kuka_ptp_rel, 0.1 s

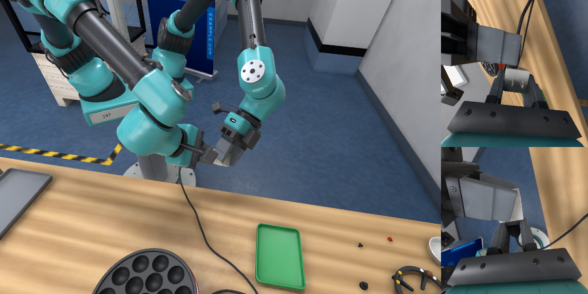R joints -15 50 82 34 46 -45, 673 26 141, 1 71 -71, 60 -57 -56, 22. L joints -9 46 83 35 41 -14, 713 61 155, 20 -69 -70, 1 71 -70, 35. Camera 1034 -163 565, -60 39 -69, 50 86 5

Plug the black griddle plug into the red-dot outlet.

R: PTP_REL {A1 0.00, A2 0.04, A3 -0.09, A4 -0.02, A5 0.15, A6 -0.06}
R: GRIP(45.5)
L: GRIP(26.0)
